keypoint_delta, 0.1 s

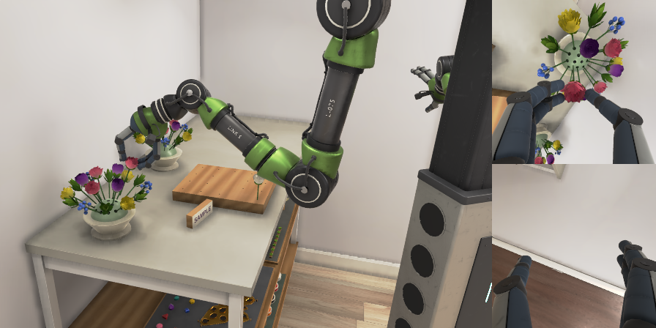R 634 309 1456, -5 22 97, -39 -90 18, 126, tips 0 -75 146, 12 74 147, -12 74 147. L -277 417 997, -44 89 10, -89 -41 -22, 29, tips 0 25 145, 12 -22 146, -12 -21 147. Base. Camera 1471, 1 39 92, 100 -3 0

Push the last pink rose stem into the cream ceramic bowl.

Ri500500500m500500500 L494507496513506503487493496t500494499i500504499m500506498 B500500500
